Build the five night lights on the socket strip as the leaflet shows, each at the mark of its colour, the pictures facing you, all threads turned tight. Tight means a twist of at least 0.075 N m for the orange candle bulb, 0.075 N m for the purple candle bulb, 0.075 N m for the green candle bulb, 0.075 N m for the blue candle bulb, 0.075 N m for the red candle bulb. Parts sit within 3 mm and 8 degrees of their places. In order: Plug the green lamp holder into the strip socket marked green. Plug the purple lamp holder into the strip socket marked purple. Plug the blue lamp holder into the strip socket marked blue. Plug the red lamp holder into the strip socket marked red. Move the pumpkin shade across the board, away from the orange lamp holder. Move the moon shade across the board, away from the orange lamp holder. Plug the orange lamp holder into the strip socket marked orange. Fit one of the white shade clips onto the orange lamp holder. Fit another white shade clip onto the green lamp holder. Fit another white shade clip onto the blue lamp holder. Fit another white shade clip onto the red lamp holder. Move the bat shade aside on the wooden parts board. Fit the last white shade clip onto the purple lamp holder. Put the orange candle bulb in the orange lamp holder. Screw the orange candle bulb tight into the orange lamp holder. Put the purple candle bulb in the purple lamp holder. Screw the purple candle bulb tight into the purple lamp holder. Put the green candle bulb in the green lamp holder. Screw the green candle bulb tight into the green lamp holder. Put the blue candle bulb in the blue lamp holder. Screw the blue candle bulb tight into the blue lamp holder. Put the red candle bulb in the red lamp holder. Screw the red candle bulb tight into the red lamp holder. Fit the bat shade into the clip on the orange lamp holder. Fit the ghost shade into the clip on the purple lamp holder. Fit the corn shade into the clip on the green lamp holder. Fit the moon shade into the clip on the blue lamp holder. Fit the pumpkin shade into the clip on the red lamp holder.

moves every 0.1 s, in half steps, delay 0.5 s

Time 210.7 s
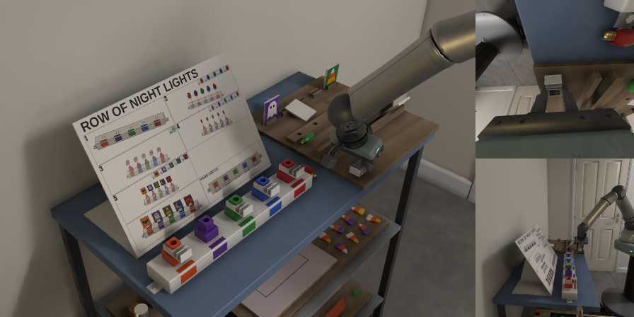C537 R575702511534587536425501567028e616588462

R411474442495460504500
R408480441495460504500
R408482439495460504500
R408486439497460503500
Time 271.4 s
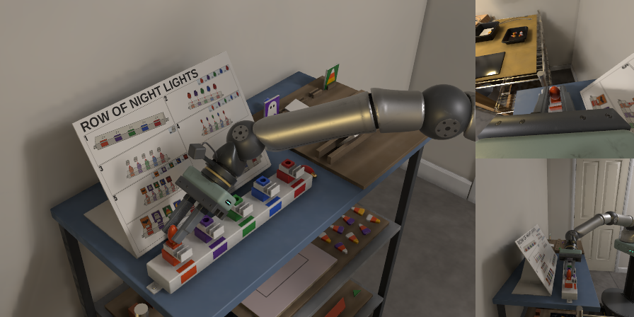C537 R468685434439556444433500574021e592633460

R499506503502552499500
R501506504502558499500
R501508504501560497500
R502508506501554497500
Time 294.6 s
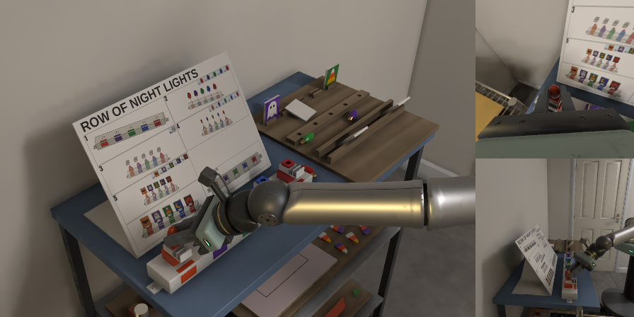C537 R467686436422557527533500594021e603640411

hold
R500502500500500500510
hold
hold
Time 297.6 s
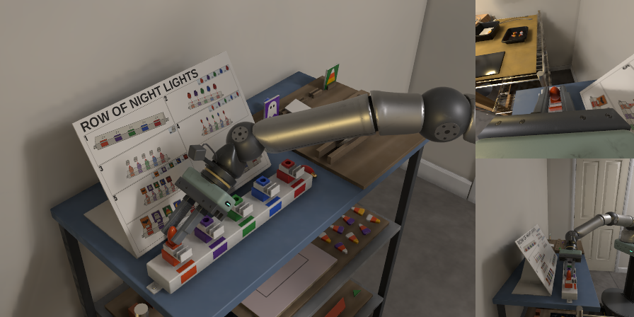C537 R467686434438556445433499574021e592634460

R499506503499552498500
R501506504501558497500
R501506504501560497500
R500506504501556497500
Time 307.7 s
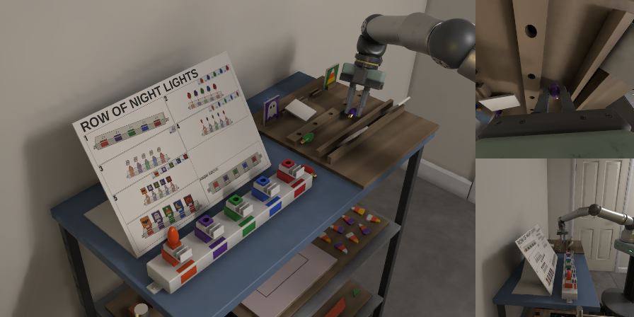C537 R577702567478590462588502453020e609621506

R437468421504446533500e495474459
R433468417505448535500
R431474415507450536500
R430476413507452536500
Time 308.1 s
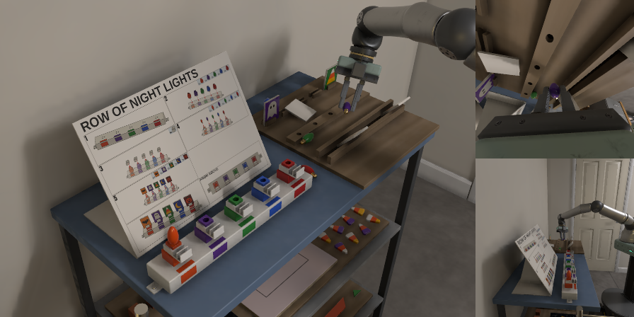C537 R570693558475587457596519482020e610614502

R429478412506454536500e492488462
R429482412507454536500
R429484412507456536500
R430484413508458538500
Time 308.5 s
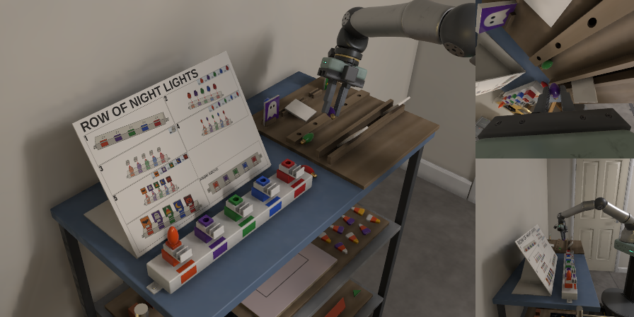C537 R558686542472582451590541517020e609608493

R429486412509458539500
R428488410509458539500e488506468
R429490412509460539500e484512470
R431492411509462539500e485514473
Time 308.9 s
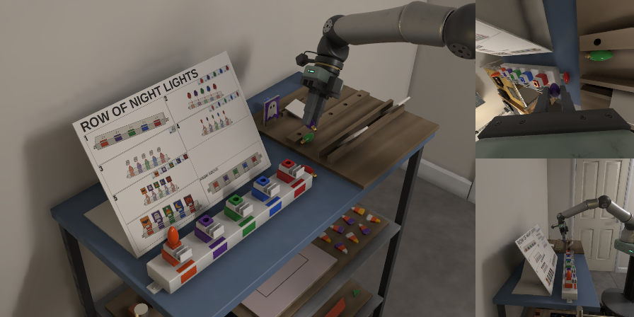C537 R542682523469577444563560549020e607605485

R430490413510462543500e487516477
R429492412511460545500e484524481
R429496412511462545500e482528481
R430498413512462547500e480534482
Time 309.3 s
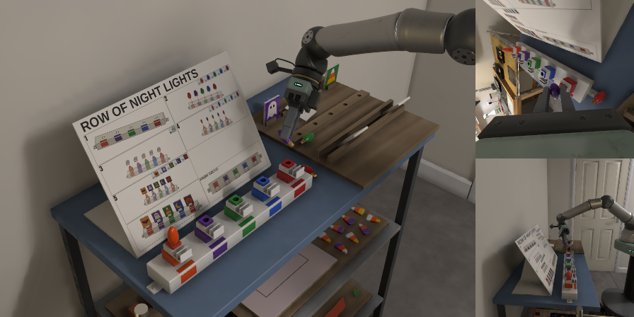C537 R524678500467571438519569570020e606605479

R433500415513462549500e479540485
R434502418513464551500e478544487
R439506425513466551500e477550492
R443508432513466551500e478558493
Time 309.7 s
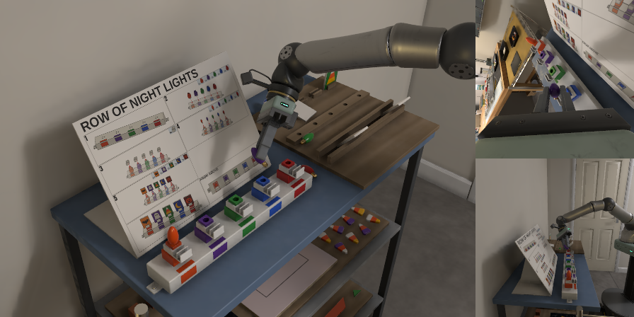C537 R509677481464565433474562574020e602609474

R453514445511470545500
R466516457508476538500
R478516472506484528500
R487512484505490518500
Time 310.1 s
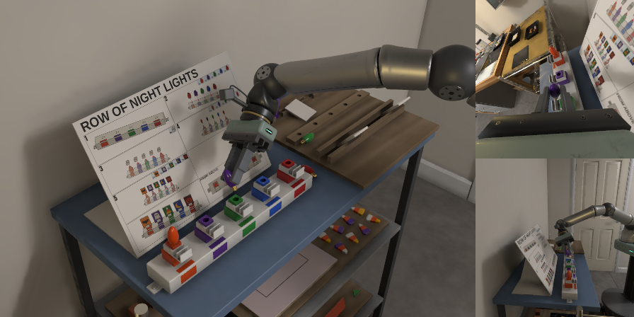C537 R494677462462558428434537565020e597618470

R493506494
R498504501501500502500
R500500500
hold
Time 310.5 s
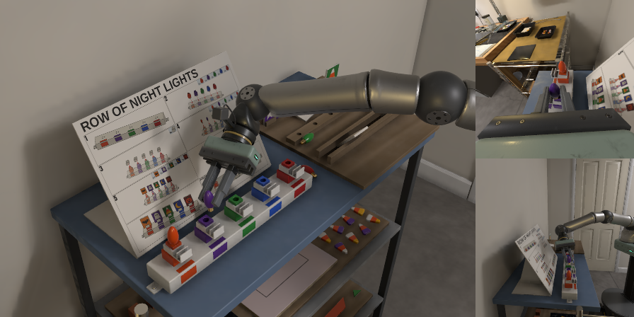C537 R485680450460551424414508550020e593631470

hold
hold
hold
R499504503498500501500
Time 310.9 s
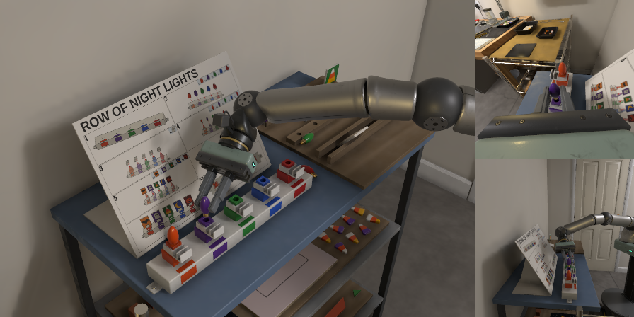C537 R483681449460550423412502548020e592634470

R499508503
R499510503498500501500
R500510500
R501512502
R500512500
R500508500
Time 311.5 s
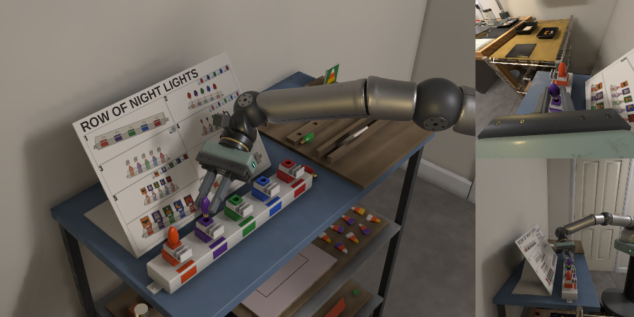C537 R483682449460549423412503548020e592635470

R500504500
hold
hold
R501502502498500501510
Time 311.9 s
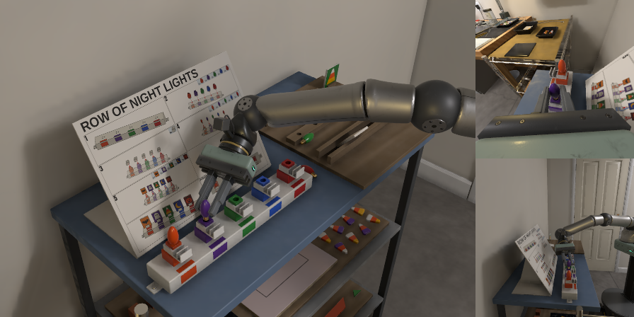C537 R483684449459549423412503548020e592636471

hold
R500500500
hold
R501496502
R502490506
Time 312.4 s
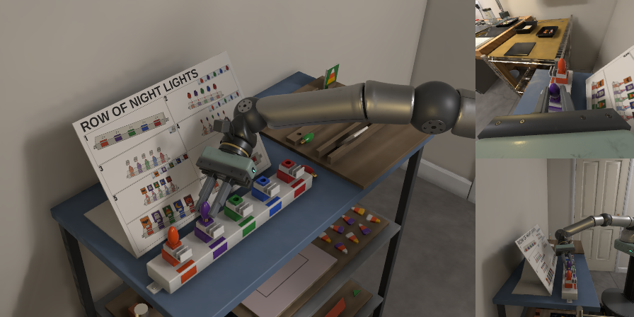C537 R483685449459549423412502548020e592637471

R505480509502500499500
R508468514
R512454519506500498500
R512444521512502493500
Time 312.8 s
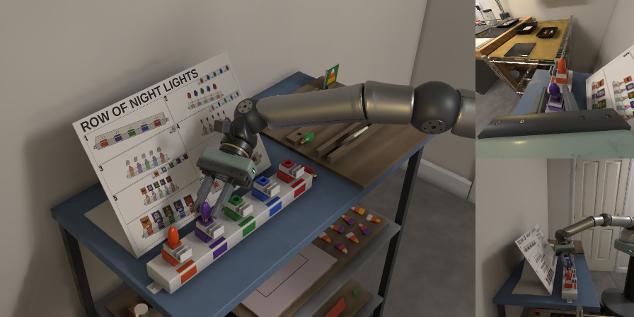C537 R483685449459548422412503548030e592637471

R509450512520504490500
R503476503528508485500
R496506495532508483500
R492538486531506486500
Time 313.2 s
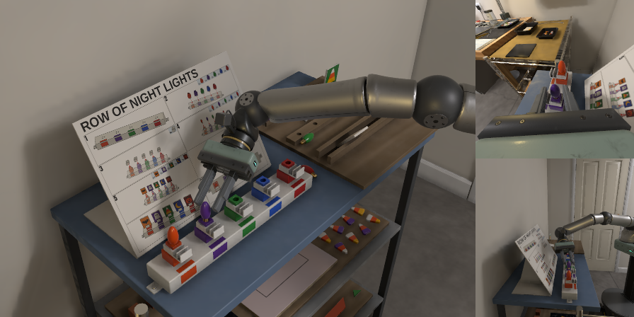C537 R484681451459549423412502548030e593633471

R489556483524506489500
R488552479512504493500
R490540485
R492526490
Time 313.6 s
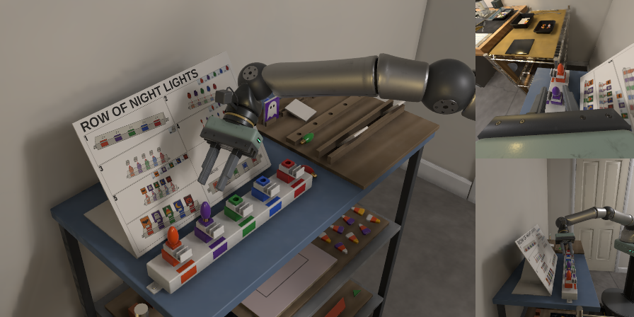C537 R486671454461563432414502551030e595624468

R495512493
hold
R499500498500500500486
R500500500
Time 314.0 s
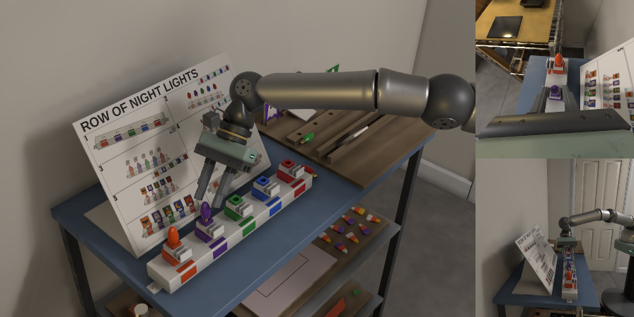C537 R484681451464576446416500555030e593630462

hold
hold
hold
hold
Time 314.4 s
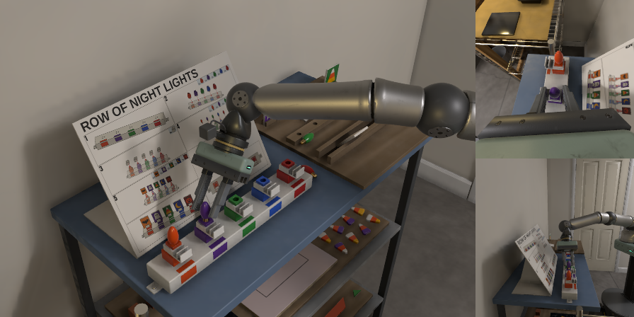C537 R483685449465576446416500555030e592633462

R500500500500510500500
R500500500500522500500e510450455
R498502501500538500500
R499502503500552500500
R499502503502560499500
R499502503501564497500
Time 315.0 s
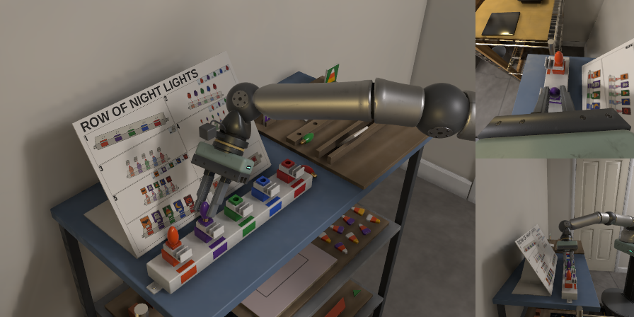C537 R483685449465576446416500555020e592633462

R500502504499566498500e525476422
R500504504500566500500
R500504504500566500500
R500504504499566498500
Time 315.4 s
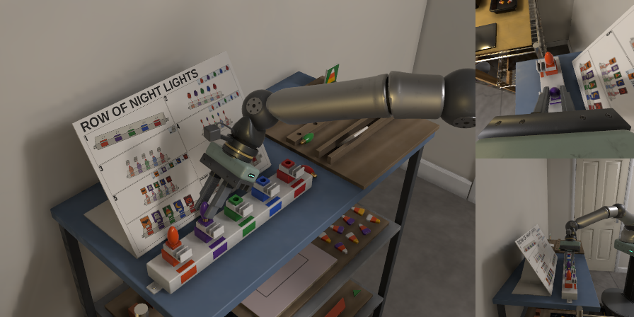C537 R482685449448576461439500579020e596619450

R500504504499564498500
R500504504502564499500e503578426
R499504503502566499500
R499504503502566499500
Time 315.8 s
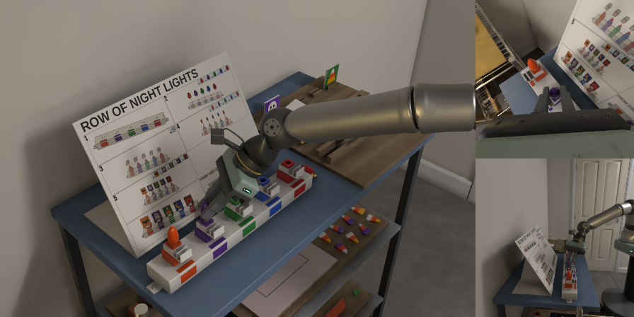C537 R482685450437576486479500598020e602613433

R501502502500562500500
R501502502500558500500
R501504502500544500500
R501504502500528500510
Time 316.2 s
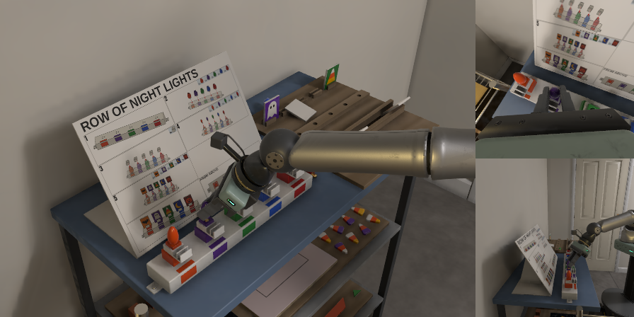C537 R483685451439577521534500594020e604623416

R500504500500514500500
hold
hold
R500500500500496500500
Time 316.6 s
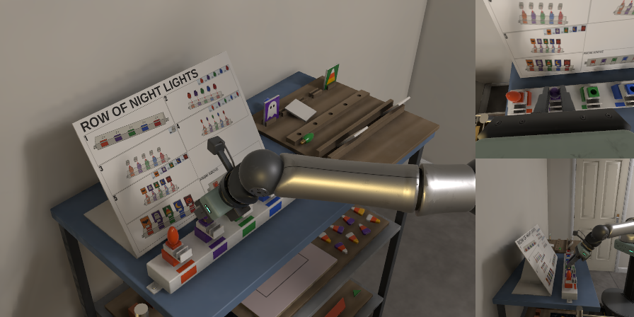C537 R483685452455576546572500569020e600640417

R499500498500486500500
R499498496500472500500
R497498499500450500500e530456450
R498500501500432500500
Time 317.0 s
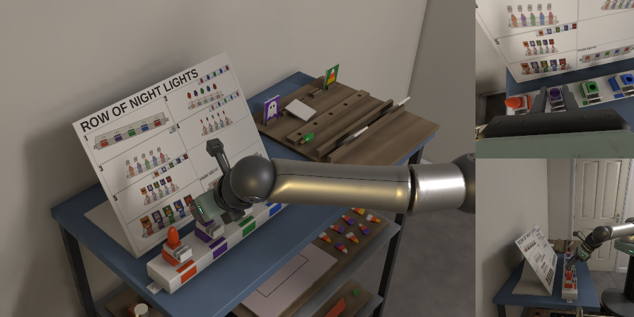C537 R483685452460576550578500562030e597643423

R500500500500426500500
R501500497500426500500e508390553
R500502496500426500500
R500500494502424499500
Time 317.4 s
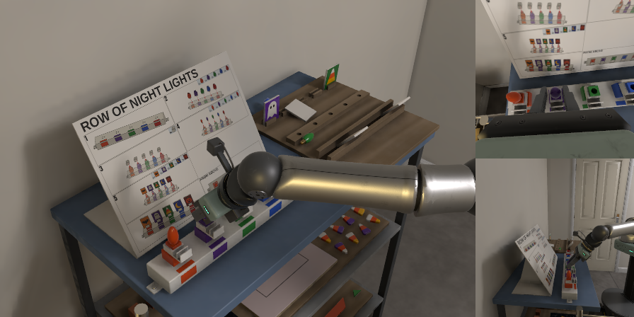C537 R482685451452577543567500574030e600641417

R500498494502420499500
R500496494499414498500e476494610
R500496496497412499500
R500500496498414501500
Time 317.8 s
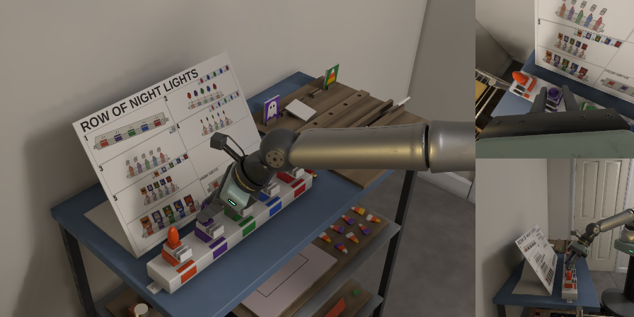C537 R482685451437577511518500598030e604621419

R503502501500422500500
R505502502500442500500
R505504502499464498486
R504502500499482498500
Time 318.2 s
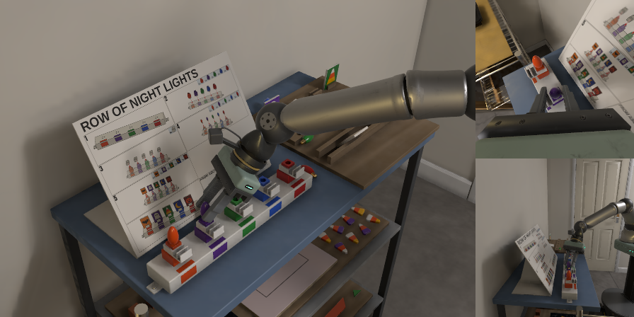C537 R482685449442577473458500591030e601611441

hold
hold
hold
hold
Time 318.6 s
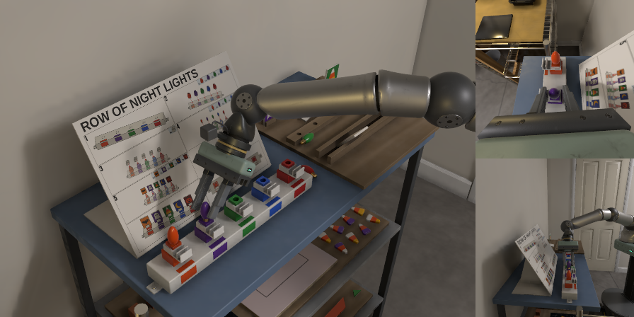C537 R482685449460576449421499561030e594626460

R500506500501512497500
R500508500501524497500
R500508500499538498500
R501508502499552498500e526428434
R501508502501562497500
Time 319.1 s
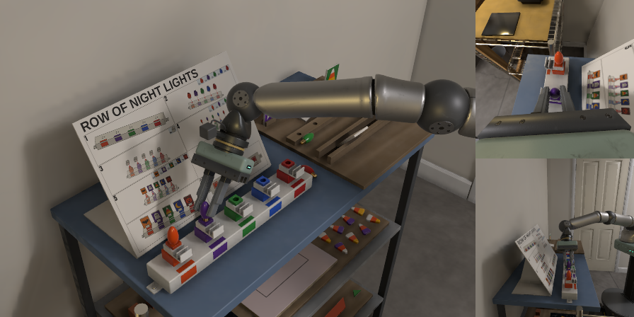C537 R483684449464576446416499555020e592632464

R501508504501566497500
R501510504499566498500
R501510504501566497500
R501510504500566496500
